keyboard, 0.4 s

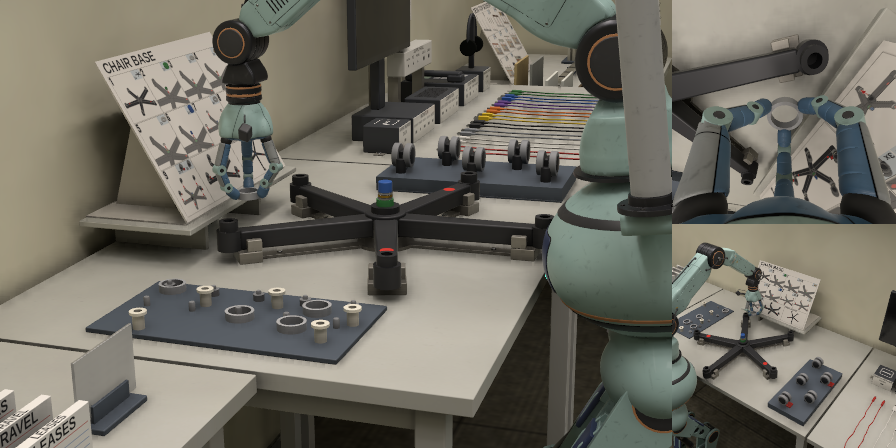R -159 472 1847, 1 100 0, -90 1 43, 36, tips 0 -25 146, 23 13 146, -23 14 146. Base. Camera 582, -1 28 96, 100 2 0

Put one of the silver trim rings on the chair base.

> d27 r4 w89 q2 x15
